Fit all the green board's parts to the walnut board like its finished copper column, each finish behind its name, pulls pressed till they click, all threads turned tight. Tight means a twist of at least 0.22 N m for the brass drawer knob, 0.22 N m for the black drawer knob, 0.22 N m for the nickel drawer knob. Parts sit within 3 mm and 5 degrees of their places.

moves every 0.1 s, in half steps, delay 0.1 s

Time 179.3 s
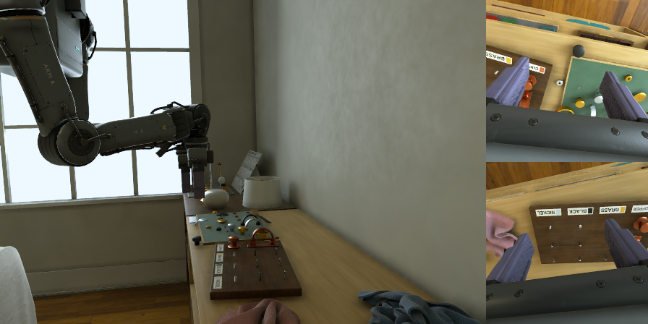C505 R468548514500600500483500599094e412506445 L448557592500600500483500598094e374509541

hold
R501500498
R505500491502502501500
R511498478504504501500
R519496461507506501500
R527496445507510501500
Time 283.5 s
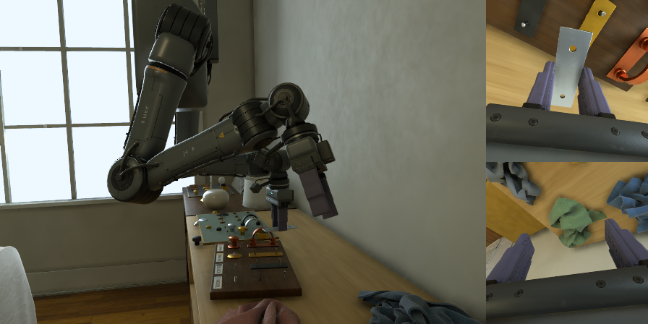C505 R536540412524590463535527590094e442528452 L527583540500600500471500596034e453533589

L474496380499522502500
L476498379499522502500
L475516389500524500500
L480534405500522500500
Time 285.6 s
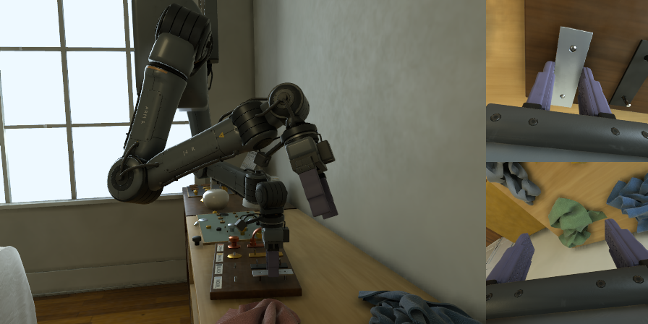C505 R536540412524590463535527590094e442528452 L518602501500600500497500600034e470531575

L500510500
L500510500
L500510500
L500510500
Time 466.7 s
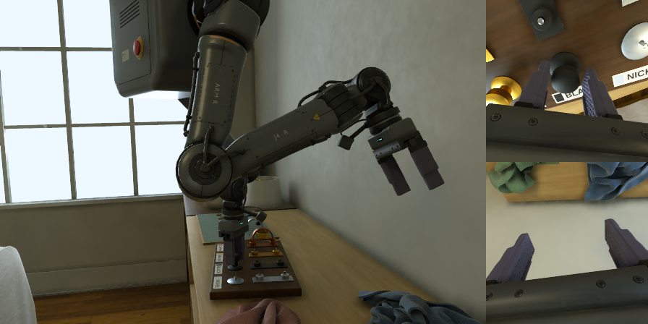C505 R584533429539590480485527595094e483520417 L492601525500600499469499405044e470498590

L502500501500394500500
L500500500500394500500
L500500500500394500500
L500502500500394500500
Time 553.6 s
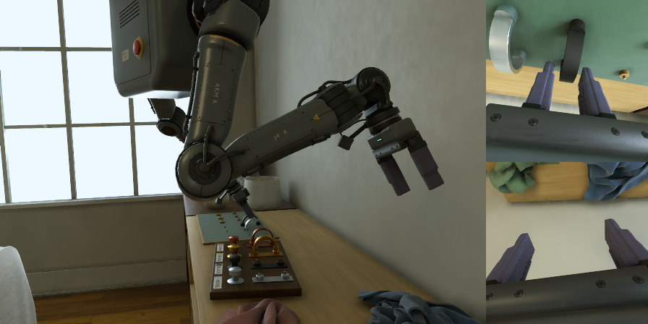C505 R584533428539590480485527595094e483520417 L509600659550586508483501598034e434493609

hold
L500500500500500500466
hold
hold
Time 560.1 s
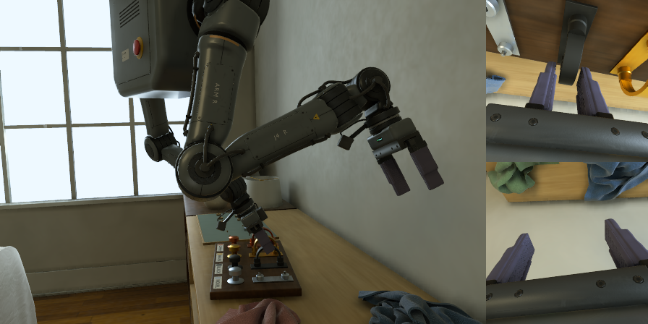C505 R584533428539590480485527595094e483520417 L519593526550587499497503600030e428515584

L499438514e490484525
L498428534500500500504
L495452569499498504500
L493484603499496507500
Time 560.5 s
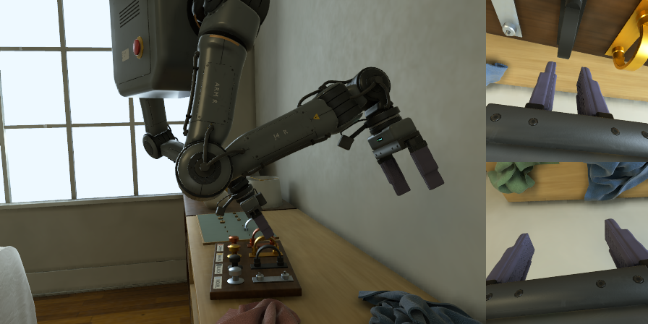C505 R584533428539590480485527595094e482520417 L519579531550587499497503600030e422511590

L491502617501496508500
L492510620501496508500e478474533
L493512619500496510500e488470537
L492510620500496510500e493470533
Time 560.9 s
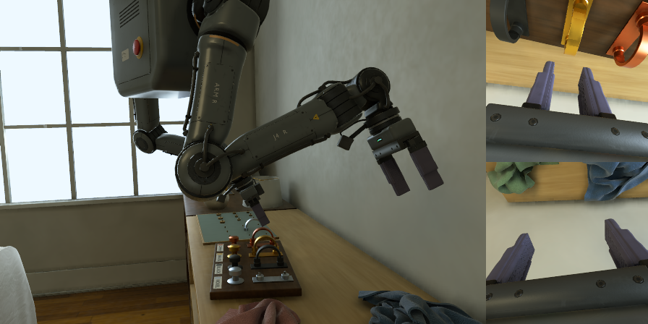C505 R584533428539590480485527595094e483520417 L517580557544590500494503600034e416505597

L492510620501496508500e495470532
L490512619501496508500e499472530
L491510617499496507500e504472529
L493510619499496507500
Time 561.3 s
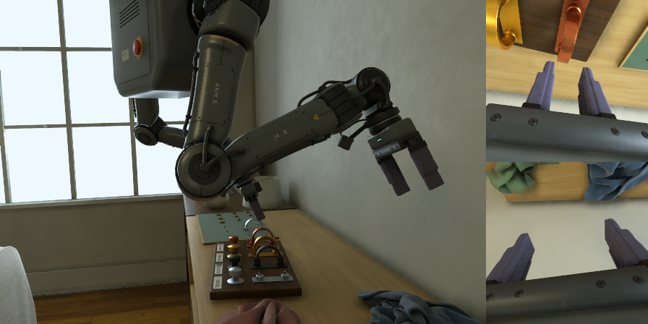C505 R584533428539590480485527595094e483520417 L515582584538592502490502600034e415499604

L492510620501496508500
L491510617501496508500
L491510617501496508500
L491510617501496508500
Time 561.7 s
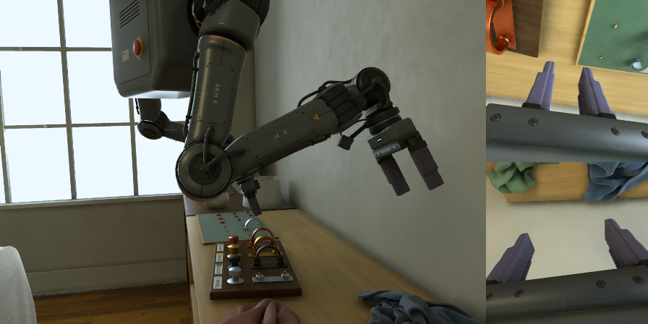C505 R584533428539590480485527595094e483520417 L513584611532595503487502599034e419494608

L492510613501496508500
L493512603502496507500
L495522581501498506500
L495532556501498506500
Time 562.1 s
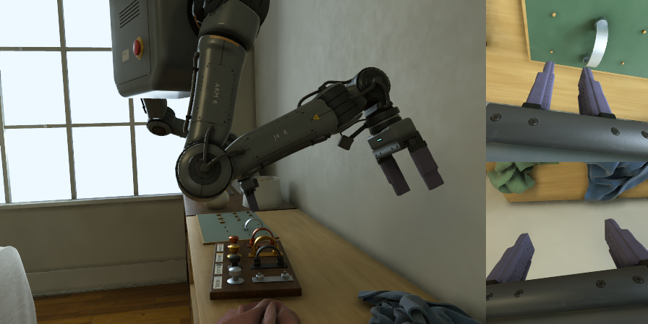C505 R584533429539590480485527595094e483520417 L511587635527596504484500599034e428492610

L497534529
L498528512
L500516503
hold
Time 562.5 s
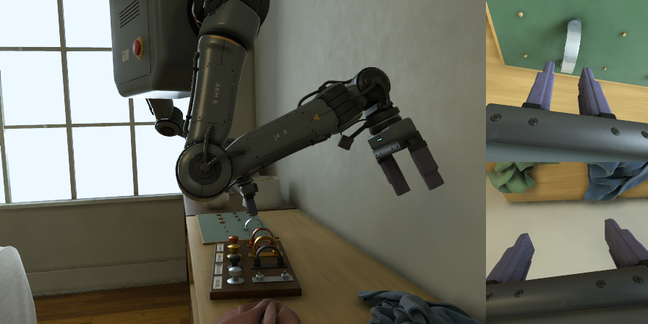C505 R584533428539590480485527595094e483520417 L510594641525597504484500599034e432494609

L500500500
hold
L500502500
L500514500
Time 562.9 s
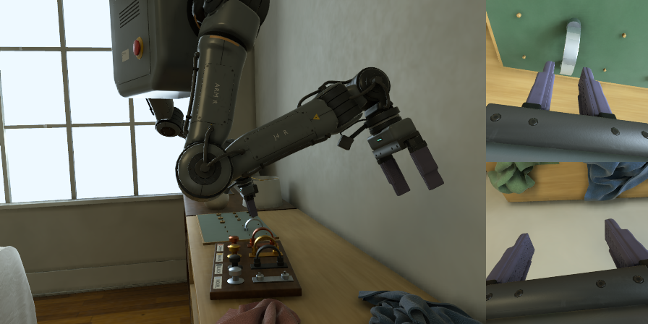C505 R584533428539590480485527595094e483520417 L510594641525597504484500599034e432494609

L500526500
L503530500
L504526501
L504514501
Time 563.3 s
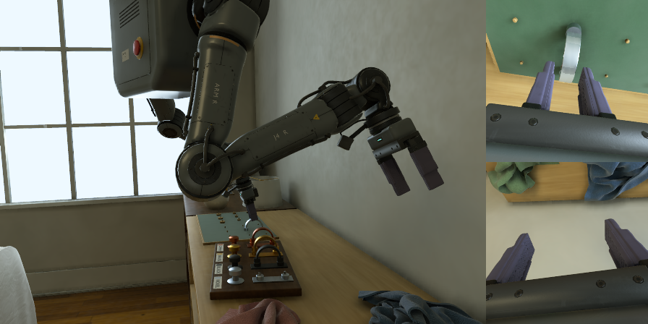C505 R584533428539590480485527595094e483520417 L511599641525597504484500599034e436496607

hold
hold
L499500502500498500466
L500500500
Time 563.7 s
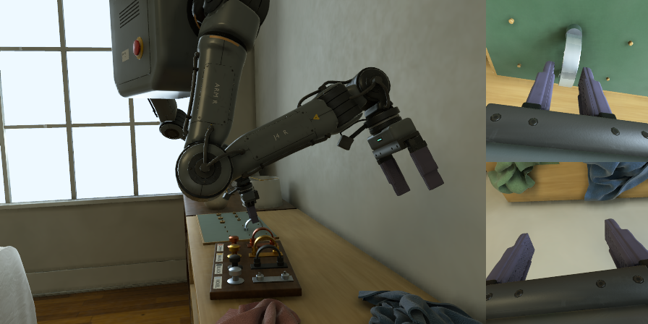C505 R584533428539590480485527595094e483520417 L511601641525597504483500599034e437496607

hold
hold
hold
hold
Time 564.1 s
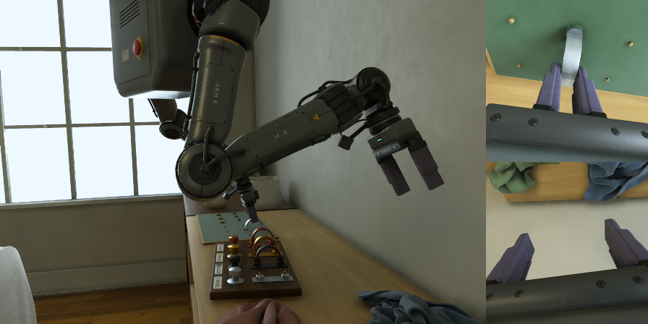C505 R584533428539590480485527595094e483520417 L511600641525597504483500599018e436496607

hold
hold
L500482500
L500458497
L500432487
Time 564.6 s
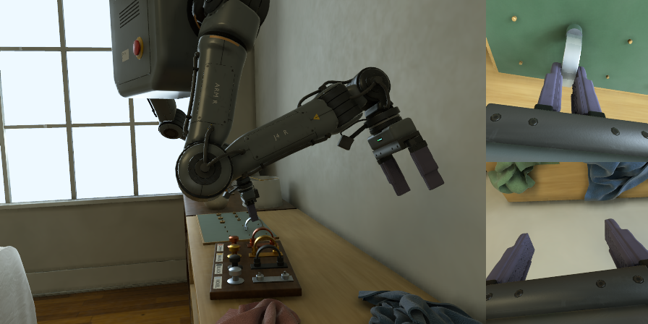C505 R584533428539590480485527595094e483520417 L511596640525597505483500599018e434495608

L503416468e454472521
L504424436500502500500e455478517
L505442406498504499500
L506466383498504499500
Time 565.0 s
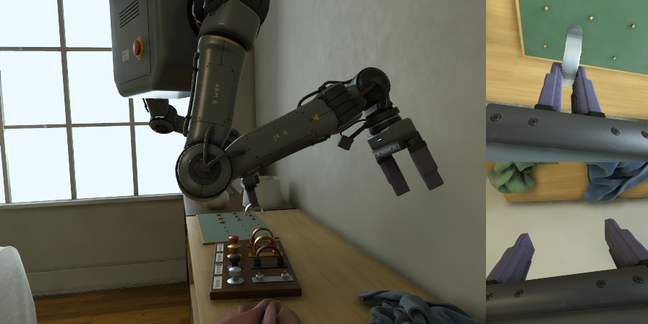C505 R584533429539590480485527595094e483520417 L512580627526597505484500599018e424491611

L507484379499504502500
L508494377499504502500
L508494377498504499500
L507496376498504499500
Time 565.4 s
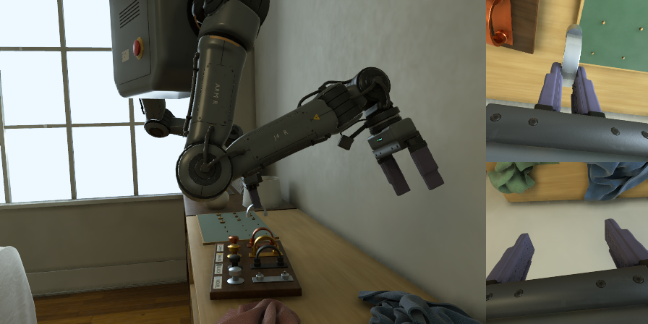C505 R584533428539590480485527595094e483520417 L513577600526597503487500599018e422496607

L507494376500504500500
L508494377500504500500
L508494377
L508494377500504500500
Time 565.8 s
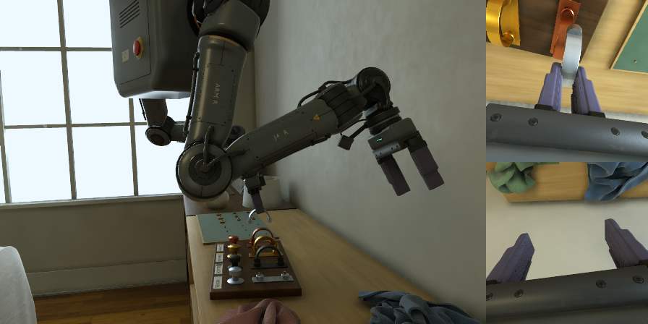C505 R584533429539590480485527595094e483520417 L515576572526597503489500599018e427504600

L508494377500504500500e541534456
L507494379499504502500
L507494379497504500500
L507494376498504499500
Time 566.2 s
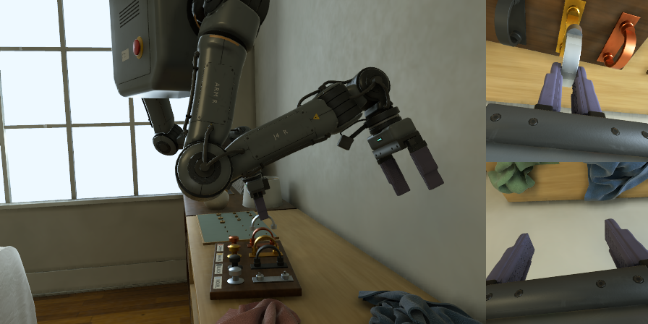C505 R584533429539590480485527595094e483520417 L517575545526597501493501600018e437512588

L507494376500504500500
L507494379
L508496380500504500500e525534401
L508512387500504500500e519520430
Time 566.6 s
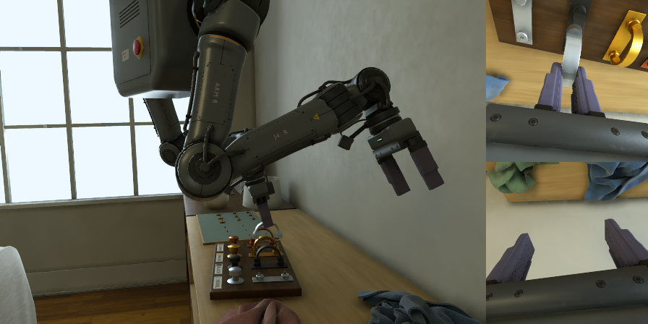C505 R584533428539590480485528595094e483520417 L518574518526597501495500600018e445520568

L503530399e538500477
L504548433498502499500e552482519
L503558468498502499500e550476534
L501550493
